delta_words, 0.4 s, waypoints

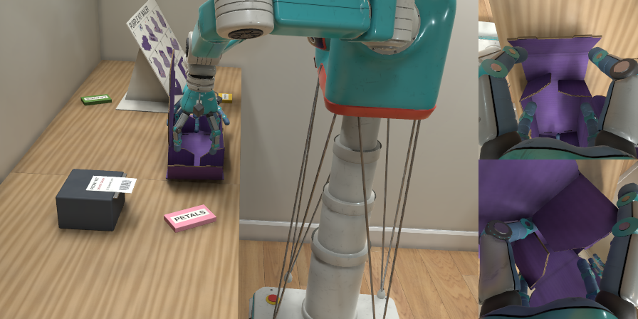R -85 592 1393, 5 64 -77, 2 -77 -64, 73, tips 0 -39 122, 84 0 117, 0 48 123, -72 0 123. L -69 530 1140, -6 100 -5, -68 -7 -73, 95, tips 0 54 124, 55 0 123, 0 -55 123, -57 0 123. Base. Camera 1433, 3 45 89, 100 -6 0

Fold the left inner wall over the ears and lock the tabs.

R right 2 down 5 tipaway 0 open 13t500487501i497500502m500500500r510500504 L right 6 down 16 near 25 tipnear 3 tipright 3 open 1t500500500i501500499m500500500r503500500 B500500500
